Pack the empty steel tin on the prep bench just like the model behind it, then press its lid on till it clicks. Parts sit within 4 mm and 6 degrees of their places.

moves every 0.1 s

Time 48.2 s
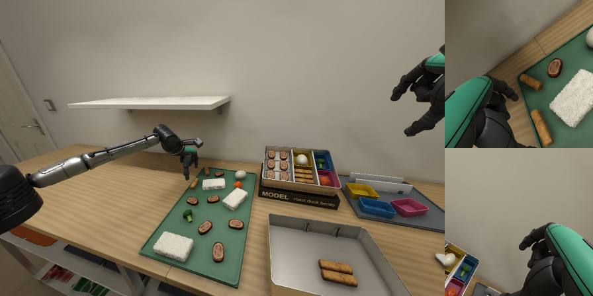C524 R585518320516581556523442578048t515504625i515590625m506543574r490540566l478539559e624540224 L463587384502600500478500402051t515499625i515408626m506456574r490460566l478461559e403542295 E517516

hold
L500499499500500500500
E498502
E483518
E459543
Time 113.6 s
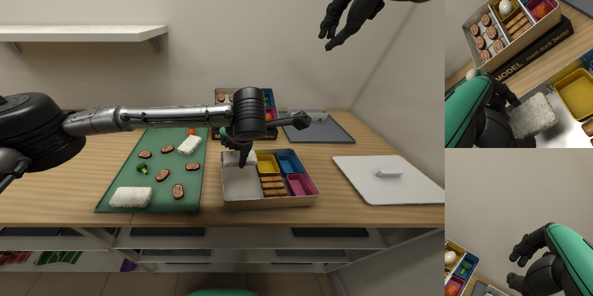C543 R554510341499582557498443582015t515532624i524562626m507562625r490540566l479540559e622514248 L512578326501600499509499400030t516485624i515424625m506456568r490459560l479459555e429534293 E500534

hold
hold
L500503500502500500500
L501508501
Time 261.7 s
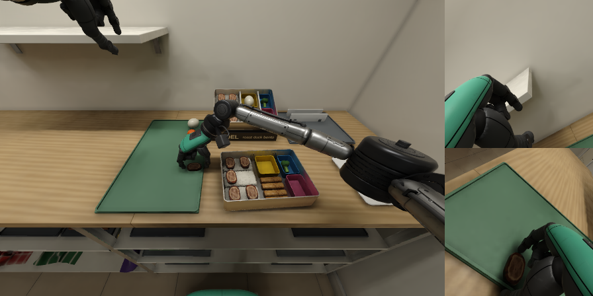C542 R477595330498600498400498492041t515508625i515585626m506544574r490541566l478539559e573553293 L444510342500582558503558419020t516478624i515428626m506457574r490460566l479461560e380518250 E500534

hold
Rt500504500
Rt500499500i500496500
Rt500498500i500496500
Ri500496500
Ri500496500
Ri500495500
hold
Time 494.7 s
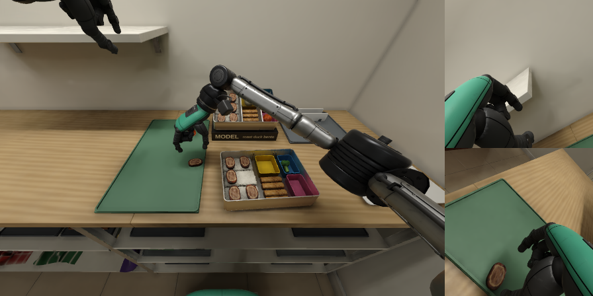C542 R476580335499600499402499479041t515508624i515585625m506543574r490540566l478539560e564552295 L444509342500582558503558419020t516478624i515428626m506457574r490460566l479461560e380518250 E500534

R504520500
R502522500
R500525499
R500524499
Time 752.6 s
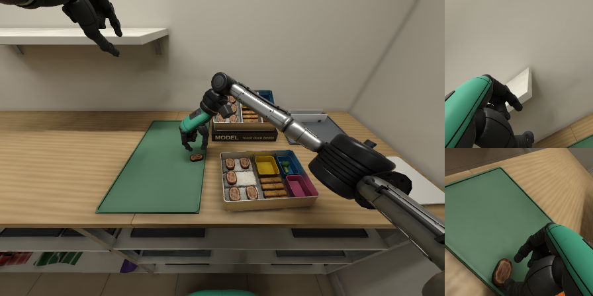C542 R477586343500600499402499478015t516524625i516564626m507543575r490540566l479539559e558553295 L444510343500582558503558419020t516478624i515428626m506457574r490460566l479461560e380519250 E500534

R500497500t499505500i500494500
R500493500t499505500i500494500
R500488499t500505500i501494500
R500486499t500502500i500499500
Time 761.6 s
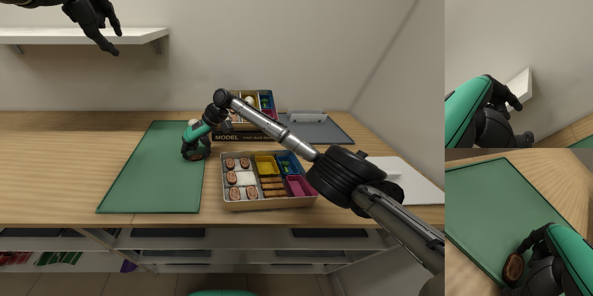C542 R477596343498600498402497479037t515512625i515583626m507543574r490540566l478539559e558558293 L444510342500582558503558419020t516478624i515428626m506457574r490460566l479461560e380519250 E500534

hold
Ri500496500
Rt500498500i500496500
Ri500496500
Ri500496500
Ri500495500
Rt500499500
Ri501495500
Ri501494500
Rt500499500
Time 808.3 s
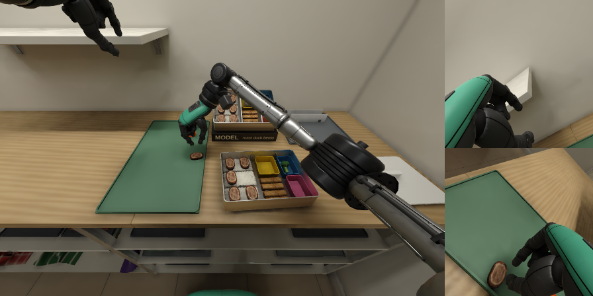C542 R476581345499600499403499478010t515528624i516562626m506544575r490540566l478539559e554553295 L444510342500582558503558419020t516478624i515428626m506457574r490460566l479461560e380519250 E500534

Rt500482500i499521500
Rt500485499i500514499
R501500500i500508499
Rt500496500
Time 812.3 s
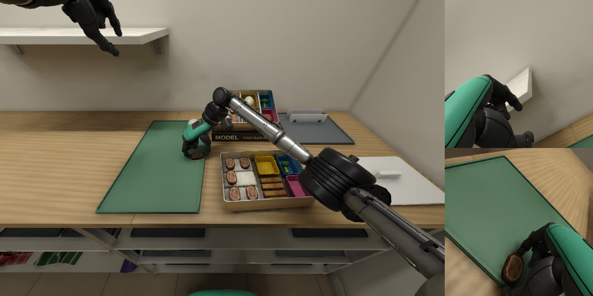C542 R477596345498600499403498478034t515512625i515578626m506544572r490540564l479539557e554560293 L444510342500582558503558419020t516478624i515428626m506457574r490460566l479461560e380519250 E500534

R500488500
R500479500
R500473500t500502500i500497500
R500476500501500499500i500497500
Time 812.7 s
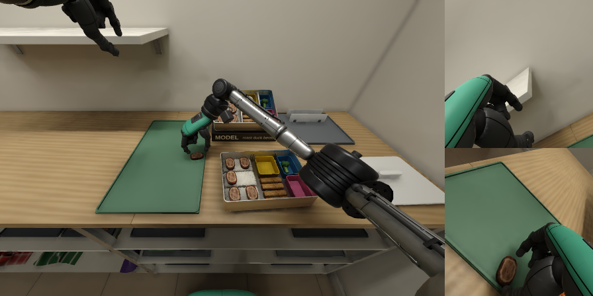C542 R477589345498600499403498478031t515514625i515575626m506544572r490541563l479539557e554557294 L444510342500582558503558419020t516478624i515428626m506457574r490460566l479461560e380519250 E500534

Rt500502500
Rt500503500i500497500m500500503r500500503l500500502
R500500500t500505500i500495500
Rt500505500i500495500
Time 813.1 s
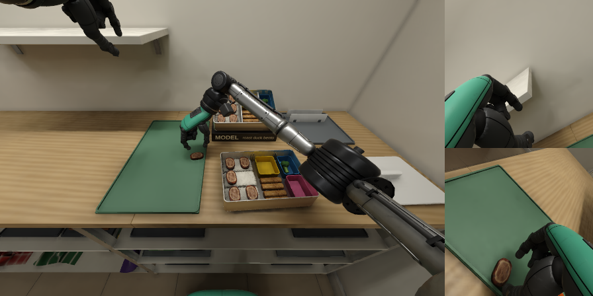C542 R477586345499600499403499478026t515517625i516572626m506544574r490541565l479539559e554556294 L444510342500582558503558419020t516478624i515428626m506457574r490460566l479461560e380519250 E500534

Rt500505500i500495500r500500501
Rt500505500i500495500
Rt500505500i500495500
Rt500505500i500495500
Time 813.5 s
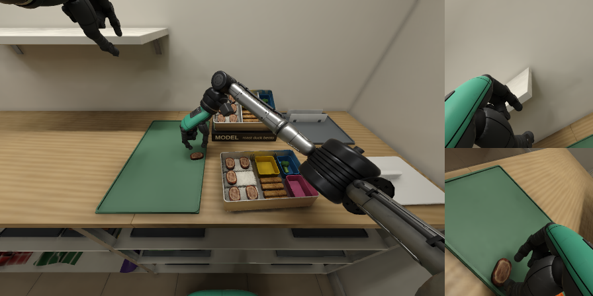C542 R477585345499600499403499478017t515523625i516565626m506544574r490541566l479539559e554556294 L444510342500582558503558419020t516478624i515428626m506457574r490460566l479461560e380519250 E500534

R500497500t500505500i500494500
R500493500t500505500i500494500
R500489500t500505500i501494500
R500487499t500502500i500498500
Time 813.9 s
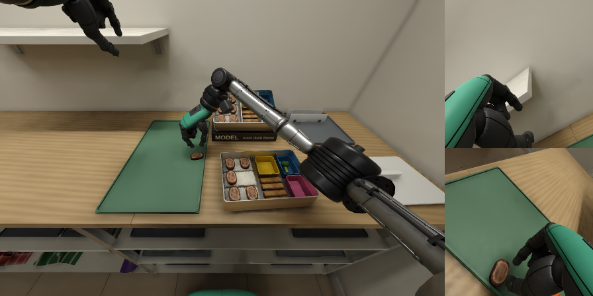C542 R477583345499600500403499478008t515529625i516559626m506544574r490541566l479539559e554555294 L444510342500582558503558419020t516478624i515428626m506457574r490460566l479461560e380519250 E500534

R499489499500499500500t500495500i499511500
R497494499499497500500t500489500i499517500
R497499499499497500500t500484500i499521500
Rt500483500i500519500
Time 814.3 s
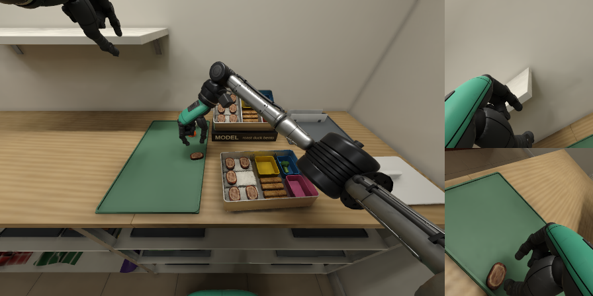C542 R476580345499600499403499475024t515520625i515573626m506544575r490541566l479539559e552553295 L444510342500582558503558419020t516478624i515428626m506457574r490460566l479461560e380519250 E500534

R500500500
hold
hold
hold
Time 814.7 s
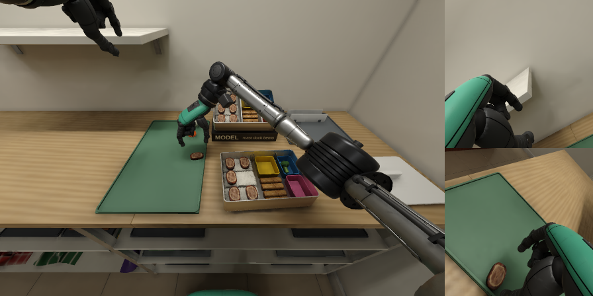C542 R476580345499600499403499475042t515508625i515586626m506544575r490541566l479539559e552553295 L444510342500582558503558419020t516478624i515428626m506457574r490460566l479461560e380519250 E500534

hold
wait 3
R502506500500500501500
R504513500500501501500
R504519500500501501500
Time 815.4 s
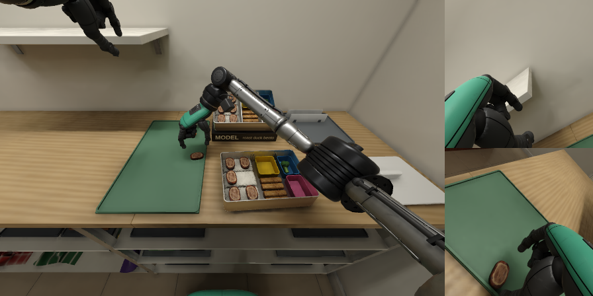C542 R477584345498600499403498475042t515508625i515586626m506544575r490541566l479539559e553555294 L444510342500582558503558419020t516478624i515428626m506457574r490460566l479461560e380519250 E500534

R502522500
R500524500
R500524500
R500519500
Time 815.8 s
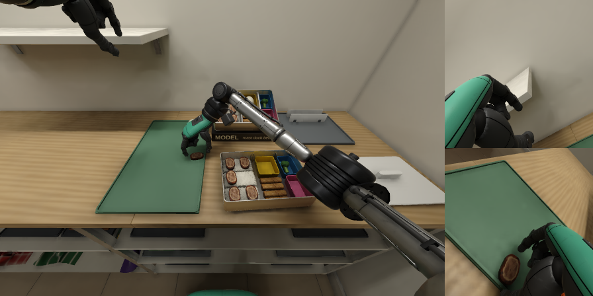C542 R477594345498600499403498476042t515508625i515586626m506544575r490541566l479539559e554559293 L444510342500582558503558419020t516478624i515428626m506457574r490460566l479461560e380519250 E500534

R500513500
R500506499
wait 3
R500500500i500500499
Rt500502500i500499500
Rt500504500i500496500
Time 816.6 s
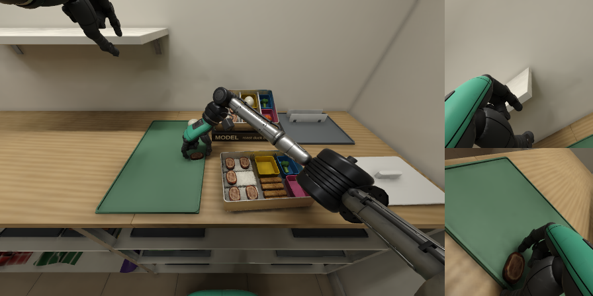C542 R477596345498600499403497476042t515508625i515586625m506544575r490541566l479539559e554561292 L444510342500582558503558419020t516478624i515428626m506457574r490460566l479461560e380519250 E500534

Ri500495500
Rt500503500
Rt499503500i500495500
Ri500495500
Rt500503500i500495500
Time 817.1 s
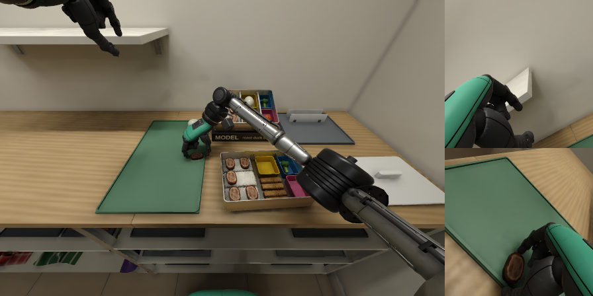C542 R477596345498600499403498475035t515512625i515581625m506544575r490541566l479539559e554561292 L444510342500582558503558419020t516478624i515428626m506457574r490460566l479461560e380519250 E500534

Rt500498500i500495500
Ri500495500
Rt500500499i500499500
Rt500503500i501498500m500500499r500500499l500500499
Rm500500498r500500498
Rt500503500i500497500m500500497l500500498
Ri500497500r500500498
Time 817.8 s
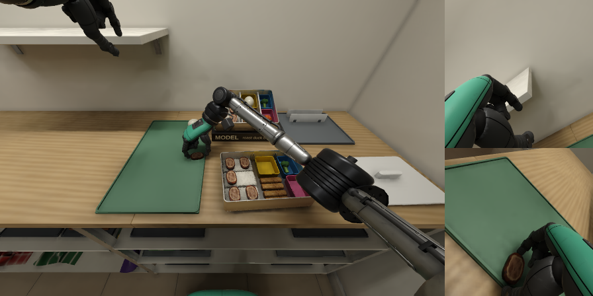C542 R477596345498600499403498476033t515513624i515579626m506544572r490540564l478539558e554561292 L444510342500582558503558419020t516478624i515428626m506457574r490460566l479461560e380519250 E500534

hold
R501499500
R501495500
R500488500
R500479500500500499500t500501500
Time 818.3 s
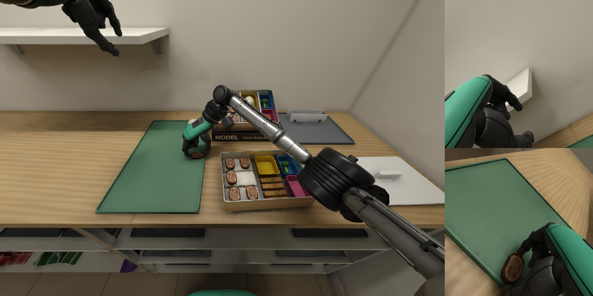C542 R477594345498600499403498476032t515514624i515578626m506544572r490540563l478539557e554560293 L444510342500582558503558419020t516478624i515428626m506457574r490460566l479461560e380519250 E500534

R500474500t500502500i501497500
R499481500i500497500
Rt500502500
Rt500503500i500497500m500500503r500500503l501500502
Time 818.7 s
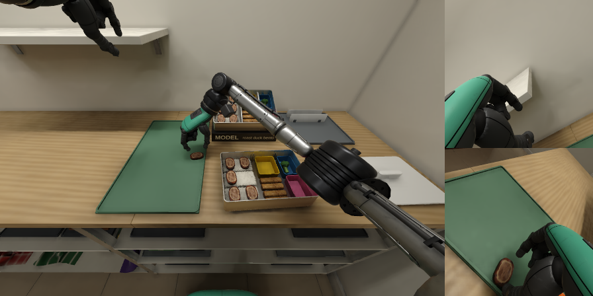C542 R477587345499600499403499475028t515516624i515574626m506544571r490540563l478539557e553557294 L444510342500581558503558419020t516478624i515428626m506457574r490460566l479461560e380519250 E500534

Rt500505500i500494500
hold
Rt500504500i500494500l500500501
Rt500504500i500494500
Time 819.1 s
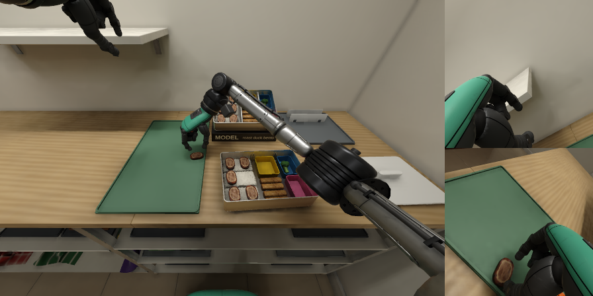C542 R477587345499600499403499476021t515521624i515569626m506544574r490540566l479539559e553557294 L444510342500582558503558419020t516478624i515428626m506457574r490460566l479461560e380519250 E500534

Rt500504500i500494500
R500498500t499504500i500494500
R500494500t500504500i501494500
R500489500t500505500i501494500
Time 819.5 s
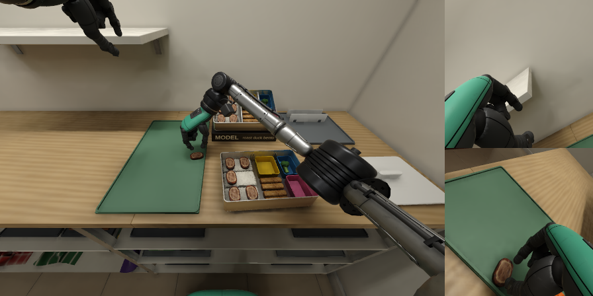C542 R477586345499600499403499476012t515525624i515561626m506544574r490540566l479539560e553556294 L444510342500582558503558419020t516478624i515428626m506457574r490460566l479461560e380519250 E500534

R500485499t500505500i501494500
R500484499t500499500i499508500
R498490499500501499500t500492500i499515499
R496496500500502499500t500486500i499520499
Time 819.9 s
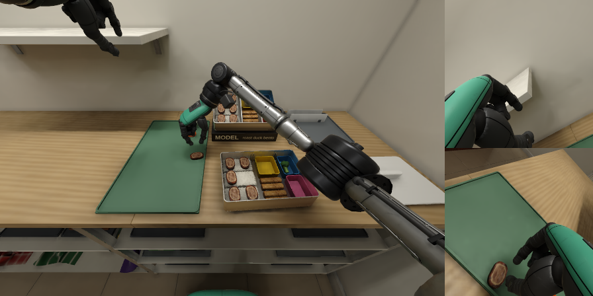C542 R477580345499600499403499476013t515526624i516565626m506544574r490540566l479539560e552554295 L444510342500582558503558419020t516478624i515428626m506457574r490460566l479461560e380519250 E500534

Rt500483500i500520500
R499500500t500487500i500514500
hold
hold
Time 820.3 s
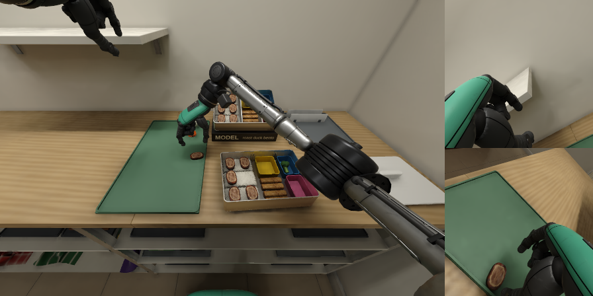C542 R476580345500600499403499477040t515510625i515584625m506544574r490540566l479539560e552554294 L444510342500582558503558419020t516478624i515428626m506457574r490460566l479461560e380519250 E500534

hold
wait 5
R502506500500500501500
R504513500500501502500
R504519500500501502500
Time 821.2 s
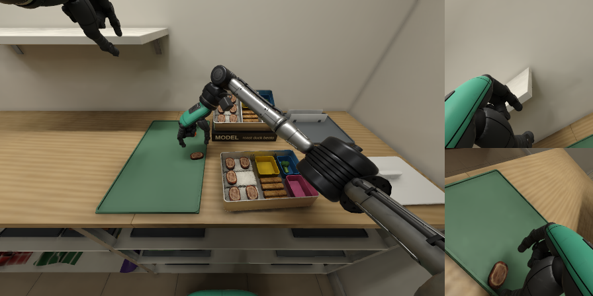C542 R477583345498600499403498478041t515509625i515585625m506544574r490540566l479539560e553556294 L444510342500582558503558419020t516478624i515428626m506457574r490460566l479461560e380519250 E500534

R502522500
R500524500
R500523500
R500518500
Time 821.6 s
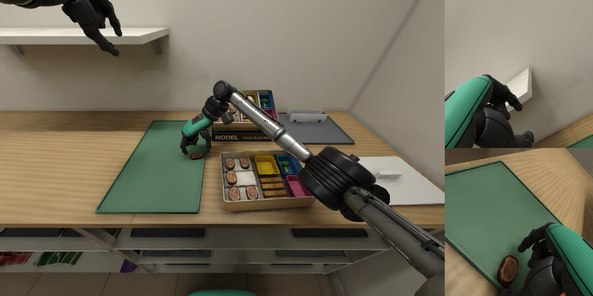C542 R477592345497600499402497478041t515509625i515585625m506544574r490540566l479539560e554560293 L444510342500582558503558419020t516478624i515428626m506457574r490460566l479461560e380519250 E500534

R500513500
hold
R500502499
hold
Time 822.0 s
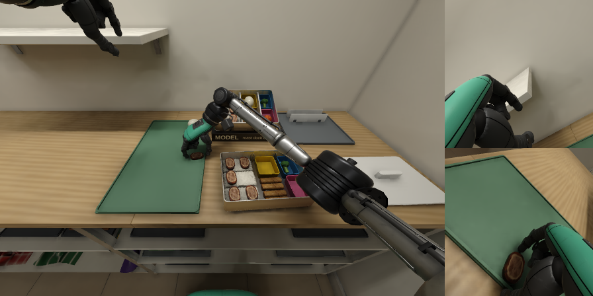C542 R477596345497600499402497478041t515509625i515585625m506544574r490540566l479539560e554562292 L444510342500582558503558419020t516478624i515428626m506457574r490460566l479461560e380519250 E500534

hold
Rt500504500i500497500
Rt500507500i500494500
Rt500506500
Rt500504500i500495500
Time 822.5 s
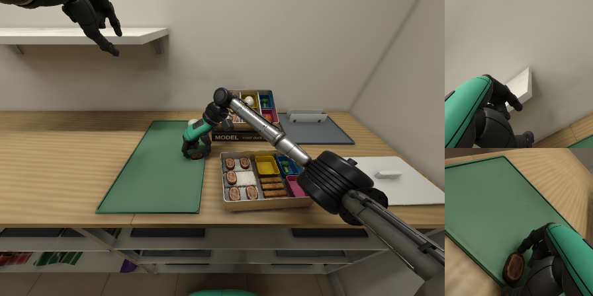C542 R477596345497600499402497478035t515513625i515581625m506544574r490540566l479539560e554562292 L444510342500582558503558419020t516478624i515428626m506457574r490460566l479461560e380519250 E500534

Rt500498500i500495500
Ri500495500
Ri500495500
Rt500502500i500498500m500500499r500500499l500500499
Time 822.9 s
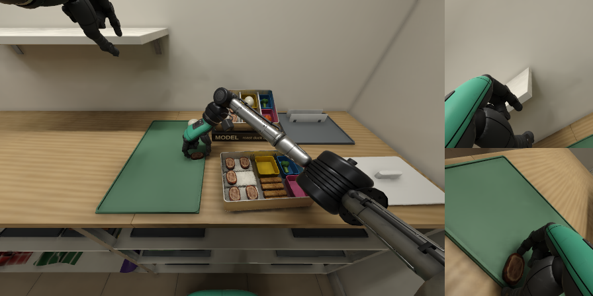C542 R477596345497600499402497478035t515511625i515578625m506544574r490540566l479539560e554562292 L444510342500582558503558419020t516478624i515428626m506457574r490460566l479461560e380519250 E500534

Ri500499500m500500498r500500498
Rt500503500l500500498
Rt500503500i500498500m500500498r500500498
hold
hold
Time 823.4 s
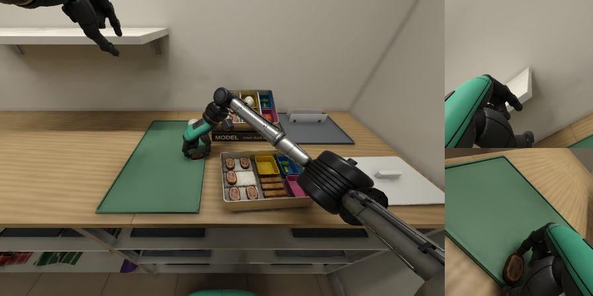C542 R477596345497600499402497478034t515513625i515579625m506544572r490540564l478539558e554562292 L444510342500582558503558419020t516478624i515428626m506457574r490460566l479461560e380519250 E500534

R500494500
R500488500
R500479500501500499500t500502500
R500474500t500502500i500497500
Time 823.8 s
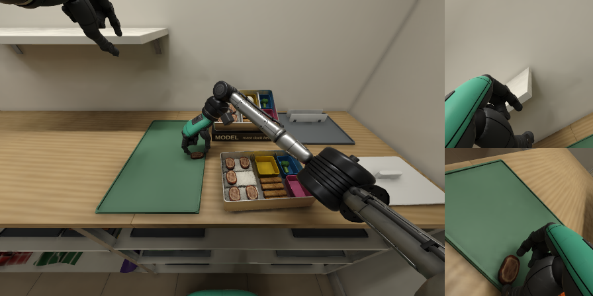C542 R477590345498600499402498478031t515515625i515577625m506544572r490540564l478539558e554560293 L444510342500582558503558419020t516478624i515428626m506457574r490460566l479461560e380519250 E500534

R499476500500500499500t500502500
R499487499t499500500i500499500m500500503r500500502l501500502
Rt500505500i500495500
Ri500495500r500500502
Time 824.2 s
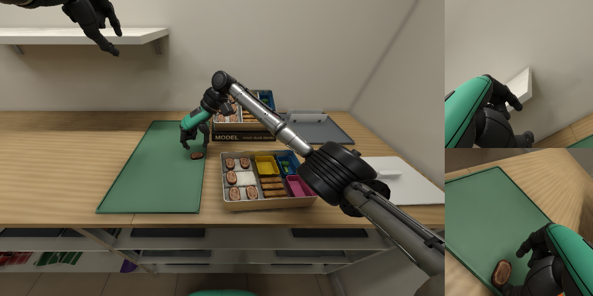C542 R477585345499600499402499478026t515518625i515573626m506544574r490540565l479539559e553557294 L444510342500582558503558419020t516478624i515428626m506457574r490460566l479461560e380519250 E500534

Rt500505500i500495500
Rt500505500i500494500
Rt500505500i500495500
Rt500505500i500494500
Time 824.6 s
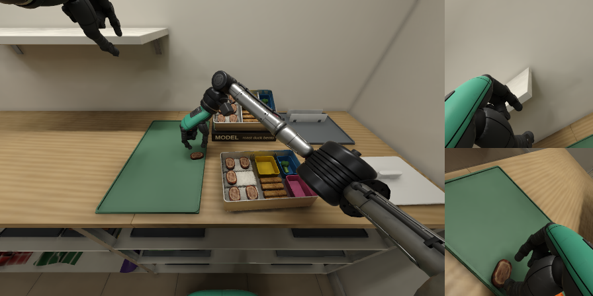C542 R477585345499600499402499478017t515524625i515567626m506544574r490540566l479539560e553557294 L444510342500582558503558419020t516478624i515428626m506457574r490460566l479461560e380519250 E500534

Rt499505500i500494500
R500497500t499505500i500494500
R500494500t500506500i501494500
R500489499t500506500i501494500
